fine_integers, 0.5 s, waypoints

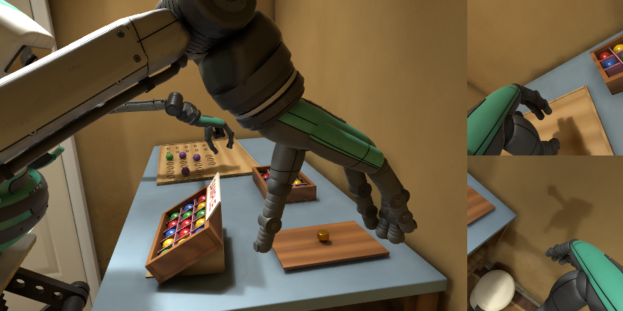R 520 -377 216, 0 0 -100, 100 0 0, 96, tips 15 -12 123, 21 106 124, 4 106 125, -13 107 122, -28 104 102. L 581 453 90, 24 4 -97, -95 -19 -24, 37, tips 15 -21 124, 24 -73 126, 6 -73 126, -10 -40 66, -22 -39 59. Base. Camera 379 -637 377, 21 94 -28, 97 -23 -5
51970,-37676,21585,-22207,-22205,7,9600,1496,-1205,12306,2111,10568,12423,395,10635,12531,-1254,10672,12161,-2815,10438,10221,58148,45263,8978,-22786,18690,-2393,3724,1517,-2072,12450,2394,-7292,12564,599,-7301,12581,-980,-4036,6590,-2160,-3912,5938,0,0,0

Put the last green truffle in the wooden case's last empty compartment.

51949,-37694,21596,-22218,-22219,9,9600,1492,-1200,12307,2113,10562,12425,393,10631,12533,-1256,10666,12164,-2815,10434,10224,44630,60000,7599,-25227,15099,-1859,3728,1441,-2130,12451,2390,-7262,12560,595,-7270,12574,-985,-4041,6586,-2111,-3912,5856,1,-11,1
